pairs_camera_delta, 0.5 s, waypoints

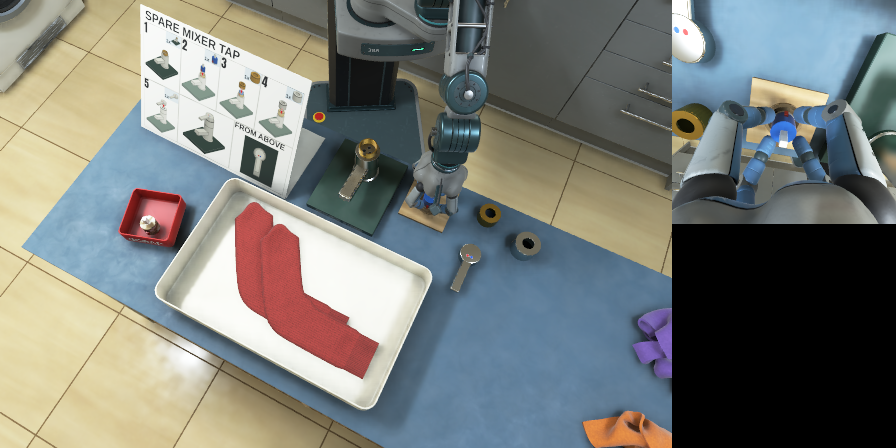R 217 -62 1127, 0 39 92, -52 -79 33, 41, tips 0 -29 158, 30 0 157, 0 31 157, -30 0 158. Base. Camera 1057, 0 -39 -92

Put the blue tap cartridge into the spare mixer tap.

grip=-24 thumb thumb_x=+0 thumb_y=+7 thumb_z=-1 index index_x=-7 index_y=+0 index_z=+0 middle middle_x=+0 middle_y=-5 middle_z=+0 ring ring_x=+7 ring_y=+0 ring_z=-1 | base forward=+0 left=+0 turn_left=+0.0
